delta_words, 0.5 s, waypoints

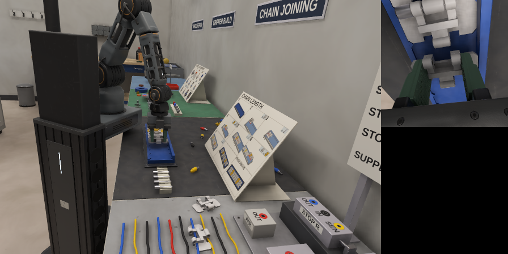R -103 396 962, 0 100 0, 98 0 20, 42. Base. Camera 456, 3 33 94, 100 -8 0

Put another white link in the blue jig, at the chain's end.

R right 3 down 15 away 8 close 10 B500500500
